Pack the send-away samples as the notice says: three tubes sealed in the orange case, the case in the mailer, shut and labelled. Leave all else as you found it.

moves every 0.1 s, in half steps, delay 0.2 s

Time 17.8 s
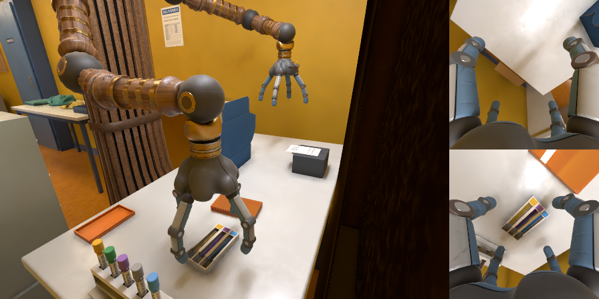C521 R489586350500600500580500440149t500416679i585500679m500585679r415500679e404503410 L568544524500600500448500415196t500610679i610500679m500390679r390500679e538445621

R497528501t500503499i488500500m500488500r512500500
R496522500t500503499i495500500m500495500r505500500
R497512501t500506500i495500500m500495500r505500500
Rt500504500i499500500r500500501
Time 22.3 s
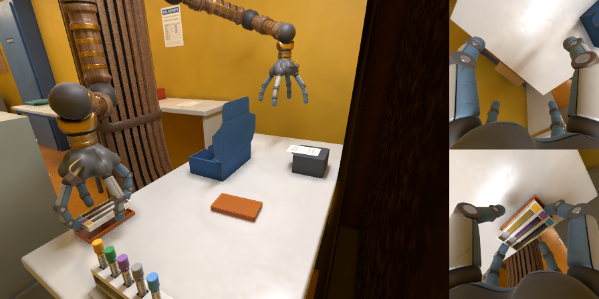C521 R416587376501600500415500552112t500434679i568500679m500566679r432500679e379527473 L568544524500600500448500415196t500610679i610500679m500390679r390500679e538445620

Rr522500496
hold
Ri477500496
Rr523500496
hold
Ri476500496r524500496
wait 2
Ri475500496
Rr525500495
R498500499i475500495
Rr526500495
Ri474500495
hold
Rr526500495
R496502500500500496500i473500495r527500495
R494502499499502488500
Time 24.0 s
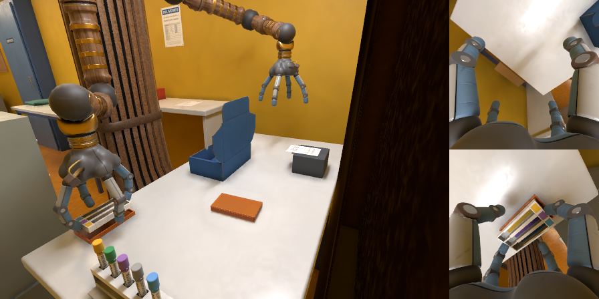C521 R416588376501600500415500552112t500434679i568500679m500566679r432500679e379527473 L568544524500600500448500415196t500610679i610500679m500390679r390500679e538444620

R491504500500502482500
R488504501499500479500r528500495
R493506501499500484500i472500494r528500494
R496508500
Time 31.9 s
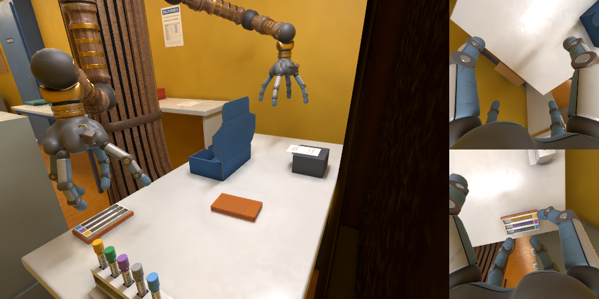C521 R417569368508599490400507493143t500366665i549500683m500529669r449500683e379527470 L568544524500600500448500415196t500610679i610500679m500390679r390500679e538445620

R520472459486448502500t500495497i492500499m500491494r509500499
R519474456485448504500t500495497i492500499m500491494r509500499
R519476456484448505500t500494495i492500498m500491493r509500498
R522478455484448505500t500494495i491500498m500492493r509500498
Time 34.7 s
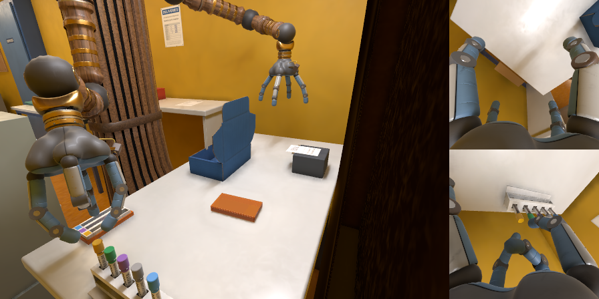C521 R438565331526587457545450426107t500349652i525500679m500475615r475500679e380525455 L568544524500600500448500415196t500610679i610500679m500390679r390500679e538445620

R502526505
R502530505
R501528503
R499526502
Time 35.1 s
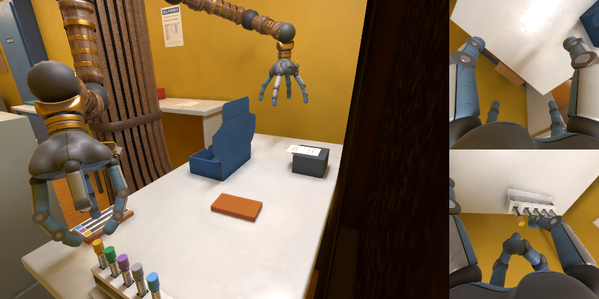C521 R438568331526587457545450426106t500349652i525500679m500474614r475500679e380526456 L568544524500600500448500415196t500610679i610500679m500390679r390500679e538445620

R497520501
R497510501
hold
hold
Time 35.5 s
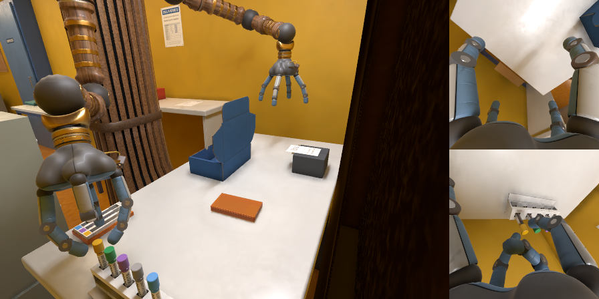C521 R439574331526587457545450426106t500349652i525500679m500474614r475500679e380526457 L568544524500600500448500415196t500610679i610500679m500390679r390500679e538445620

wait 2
Ri495500500r505500500
hold
Ri495500500r505500500
Ri495500500r505500500
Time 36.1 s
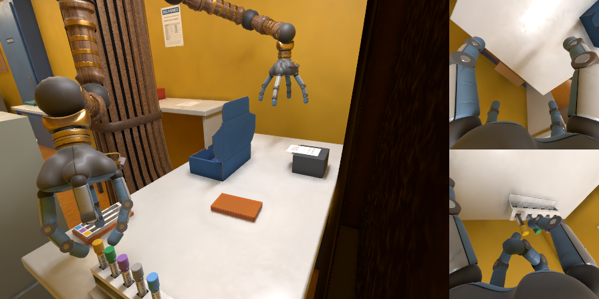C521 R439574331526587457545450426106t500349652i523500679m500474614r477500679e380526457 L568544524500600500448500415196t500610679i610500679m500390679r390500679e538445620

Ri495500500r505500500
Ri495500500r505500500
Ri495500500r505500500
Ri495500500r505500500
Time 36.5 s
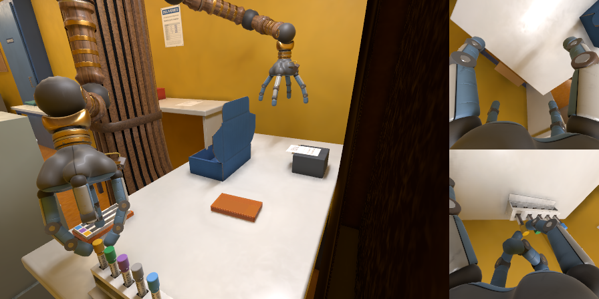C521 R439574331526587457545450426106t500349652i517500680m500474614r483500679e380526457 L568544524500600500448500415196t500610679i610500679m500390679r390500679e538445620

Ri494500499
Ri492500497r507499498
Rr508499497
hold
R498498499
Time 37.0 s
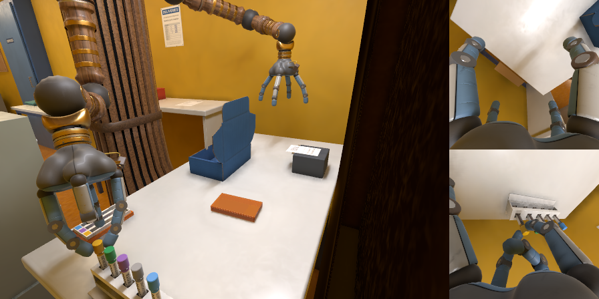C521 R439574331526587457545450426106t500349652i516501681m500474614r484501681e380526457 L568544524500600500448500415196t500610679i610500679m500390679r390500679e538445620

R498480499
R498458499
R498432499
R499416502499496502500e494496475
R498428508493484514500
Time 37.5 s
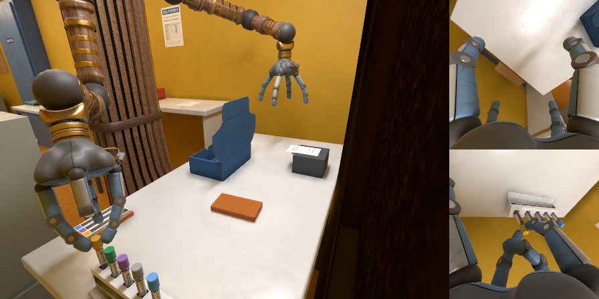C521 R439570331526587457545450426106t500349652i516500681m500474614r484500682e380526456 L568544524500600500448500415196t500610679i610500679m500390679r390500679e538445620

R497454514486472529500
R502474523484464537500
R499484529485462539500
R498494537487462540500
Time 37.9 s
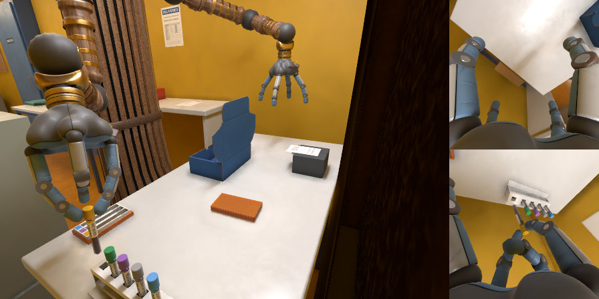C521 R439555333521587455558452435106t500349652i516500681m500474614r484500682e380525454 L567544524500600500448500415196t500610679i610500679m500390679r390500679e538445620

R497502543487462540500
R496510549490462539500
R490514551491464540500
R489520555492466543500
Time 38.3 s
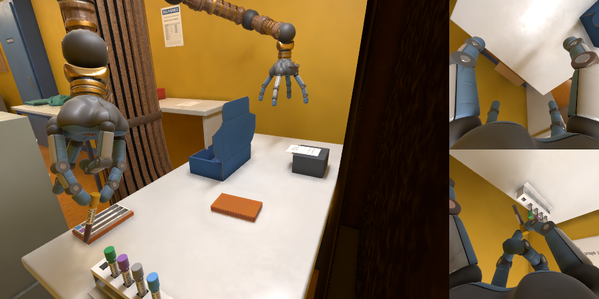C521 R438553341509586450587468461106t500349652i516500681m500474614r484500682e381526461 L568544524500600500448500415196t500610679i610500679m500390679r390500679e538445620

R489526559494466544500
R485530562497464543500
R485532562497464543500
R482536560498466544500
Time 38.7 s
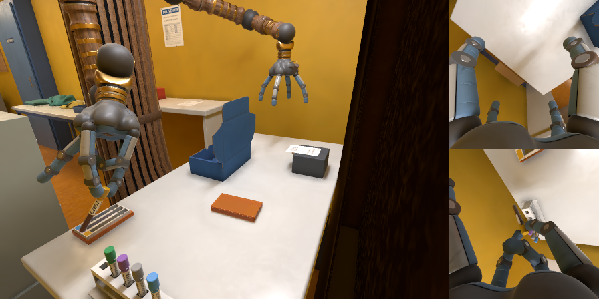C521 R436558353496584445599497489106t500349652i516500681m500474614r484500682e382527474 L568544524500600500448500415196t500610679i610500679m500390679r390500679e538445620

R480540559501468543500
R480542559503468544500e493494555
R480542555502468546500
R480542550504468546500
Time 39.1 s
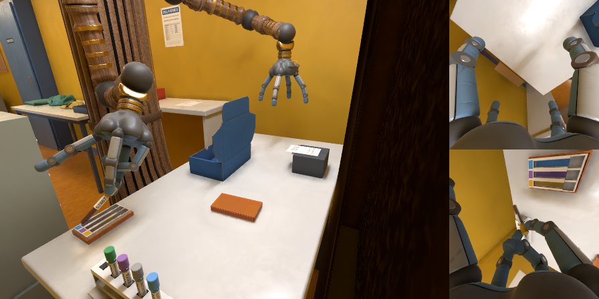C521 R432565366484580442594530516106t500349652i516500681m500474614r484500682e380526488 L568544525500600500448500415196t500610679i610500679m500390679r390500679e538445620

R482544547507468546500
R483542539507470544500
R484540532508474542500
R488534521508478538500
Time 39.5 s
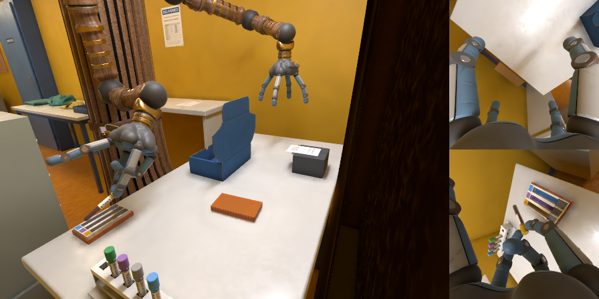C521 R427575378472574439571559539106t500349652i516500681m500474614r484500682e377525498 L568544524500600500448500415196t500610679i610500679m500390679r390500679e538445620

R492528512509482531500
R495522506507488521500
R496518503505492513500
R497510501504496506500
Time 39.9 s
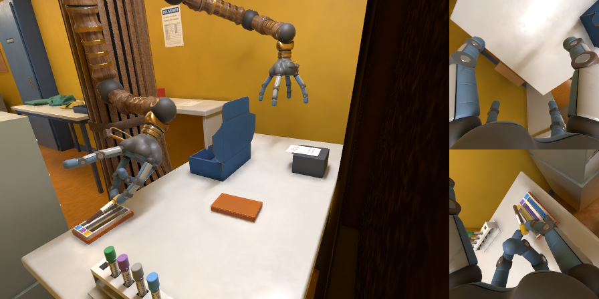C521 R425582383463568437543573554106t500349652i516500681m500474614r484500682e375525498 L568544524500600500448500415196t500610679i610500679m500390679r390500679e538445620

hold
hold
hold
R497500501500500500500
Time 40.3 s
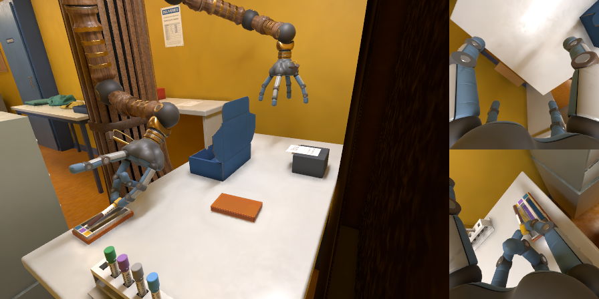C521 R425585383461567437535574557106t500349652i516500681m500474614r484500682e375525497 L568544524500600500448500415196t500610679i610500679m500390679r390500679e538445620

hold
R498500499
hold
R497500501
R503510508496498503500
R507520512494498504500
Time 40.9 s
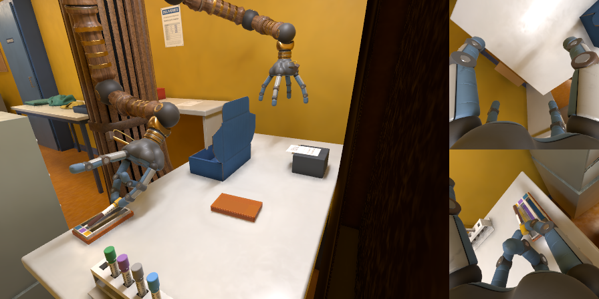C521 R425585383461567437535574557106t500349652i516500681m500474614r484500682e375525497 L568544524500600500448500415196t500610679i610500679m500390679r390500679e538445620

R504522511495500502500
R500518504497500501500
R496514498
R496510496
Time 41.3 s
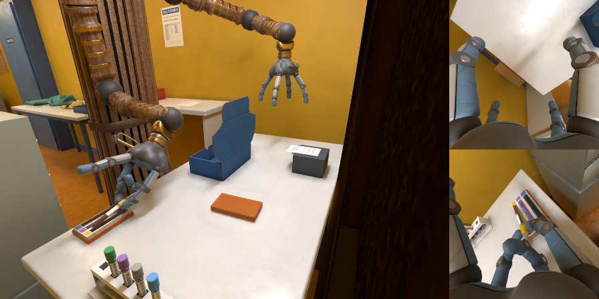C521 R426588385460564435534577555106t500349652i516500681m500474614r484500682e375525497 L568544524500600500448500415196t500610679i610500679m500390679r390500679e538445620

R495506493
R493502492
R494500495e506500501
hold
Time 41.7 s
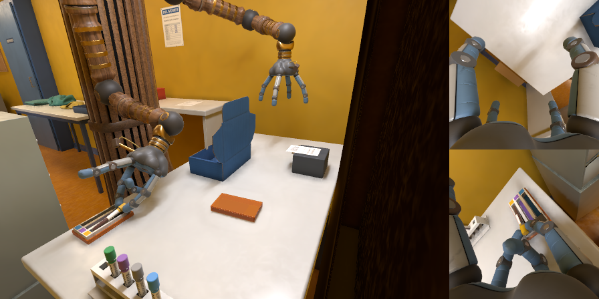C521 R426590385460564434533577554106t500349652i516500681m500474614r484500682e375525496 L568544524500600500448500415196t500610679i610500679m500390679r390500679e538445620

hold
hold
Ri505500501r495500501
hold
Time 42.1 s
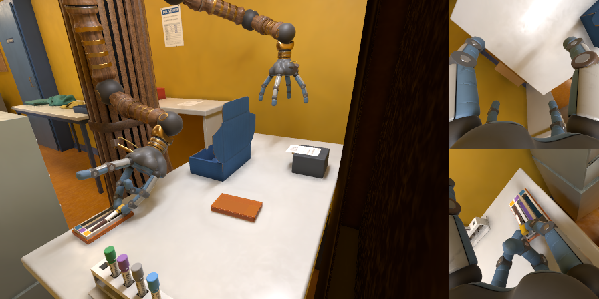C521 R425590384460564434533577554106t500349652i516500681m500474614r484500682e375525496 L568544524500600500448500415196t500610679i610500679m500390679r390500679e538445620

Ri505500501r495500501
Ri505500501r495500501
Ri505500500r495500500
Ri505500500r495500500
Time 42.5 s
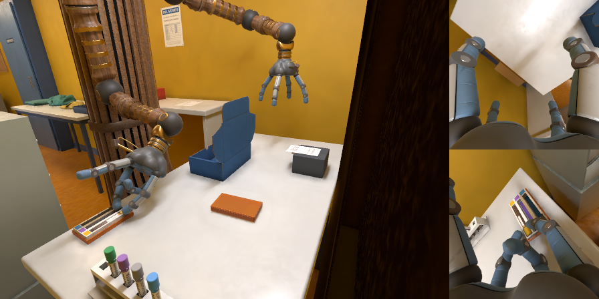C521 R425590384460564434533577554106t500349652i520500682m500474614r480500682e375525497 L568544524500600500448500415196t500610679i610500679m500390679r390500679e538445620

Ri505500500r495500500
Ri504500500r495500500
hold
Ri501500499r499500499
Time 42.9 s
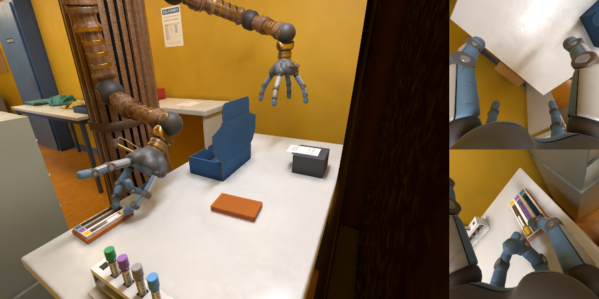C521 R425590384460564434533577554106t500349652i526500682m500474614r474500683e375525497 L568544524500600500448500415196t500610679i610500679m500390679r390500679e538445620

Ri499500499r501500499
Ri499500498r502500498
R496496498i498500498r502500498
R496478498i498500498r502500498
R498462499501500498500
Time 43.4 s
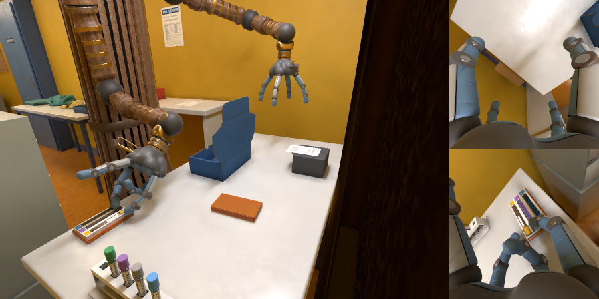C521 R425590384460564434533577554106t500349652i527500681m500474614r473500681e375525497 L568544524500600500448500415196t500610679i610500679m500390679r390500679e538445620

R503464495503504486500r501500499
R507474486503508470500
R517478470505512458500
R527476453509516451500
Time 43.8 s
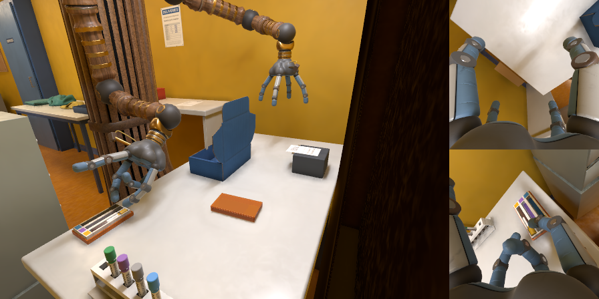C521 R426584383462566436537575555106t500349652i525500679m500474614r475500679e375525498 L568544524500600500448500415196t500610679i610500679m500390679r390500679e538445620

R541470435512518448500
R550468422514518449500
R554468408516520450500
R556466400518520451500
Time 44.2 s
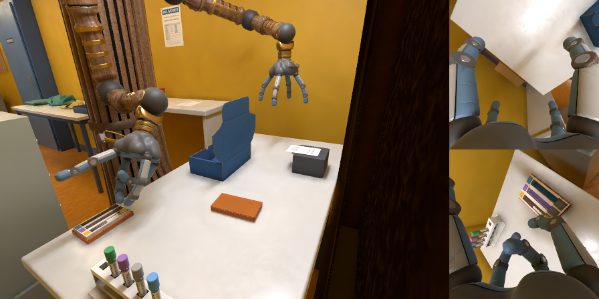C521 R433579374481580444567553553106t500349652i525500679m500474614r475500679e378526492 L568544525500600500448500415196t500610679i610500679m500390679r390500679e538445620

R555466398520520454500
R554466395521520457500
R554470395524522460500
R552472394526522461500
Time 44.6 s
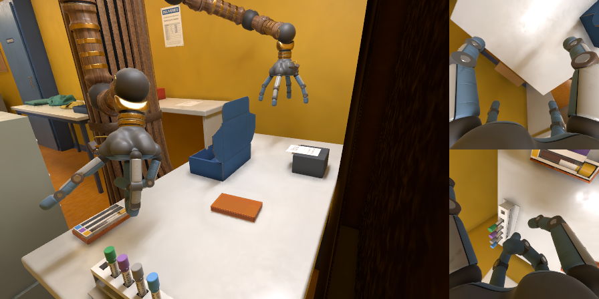C521 R447573354503590456588519545106t500349652i525500679m500474614r475500679e382527467 L568544524500600500448500415196t500610679i610500679m500390679r390500679e538445620

R549472392528522460500e511456356
R546476393533524460500
R536482404534524463500
R530488421535524466500
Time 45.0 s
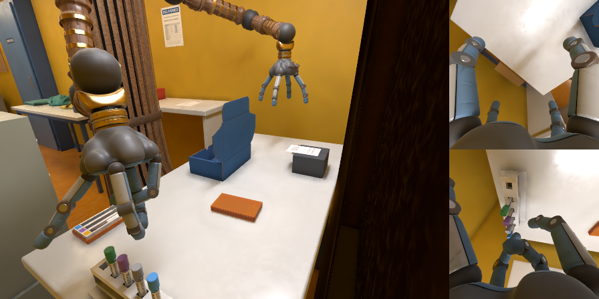C521 R460567331524593471595485529106t500349652i525500679m500474614r475500679e385520436 L568544524500600500448500415196t500610679i610500679m500390679r390500679e538445621

R518496446532520471500
R510500467527516477500
R503504486520512483500
R500504496514508489500
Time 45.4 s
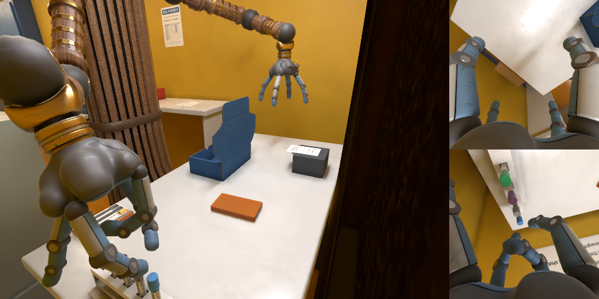C521 R468564314543590490590457504106t500349652i525500679m500474614r475500679e389509414 L567544524500600500448500415196t500610679i610500679m500390679r390500679e538444621

hold
R499500502
hold
hold
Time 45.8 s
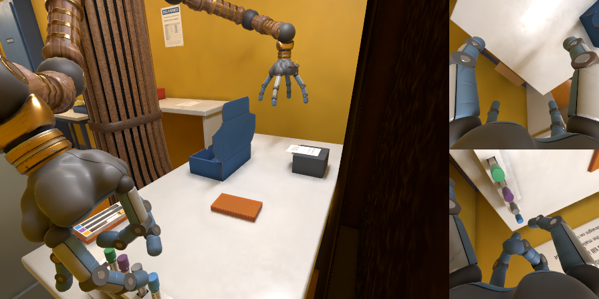C521 R469565312550586497586450493106t500349652i525500679m500474614r475500679e390506409 L567544524500600500448500415196t500610679i610500679m500390679r390500679e538444621

hold
hold
hold
R498498504
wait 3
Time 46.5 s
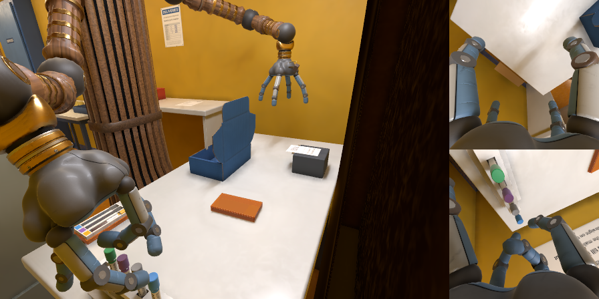C521 R469565312550587497586450493106t500349652i525500679m500474614r475500679e390506410 L567544524500600500448500415196t500610679i610500679m500390679r390500679e538444621

R499512502
R499526502
R501530503
R499528502
R497522501
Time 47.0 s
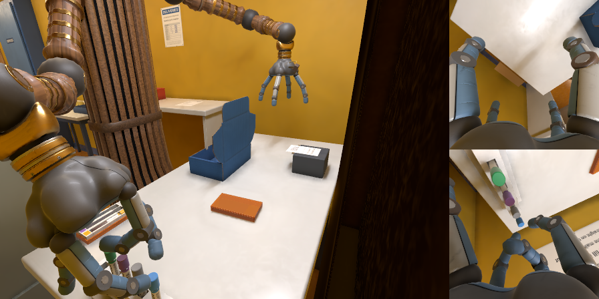C521 R469568312550587497586450494106t500349652i525500679m500474614r475500679e390506410 L567544524500600500448500415196t500610679i610500679m500390679r390500679e538444621

R497516501
R499508502
hold
hold
